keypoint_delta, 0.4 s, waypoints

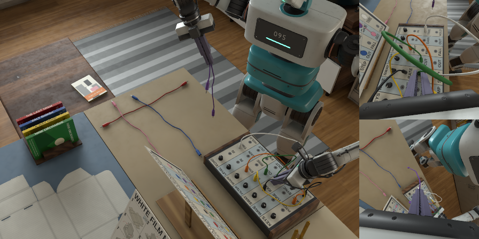R 109 948 1139, 38 91 -17, 91 -40 -6, 2. L 355 1246 815, -38 86 33, 65 0 76, 11. Base. Camera 1325, 0 75 67, 100 0 0

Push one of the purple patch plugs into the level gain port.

R492450507520489486510489483 L500501500493500492507500508 B500500500
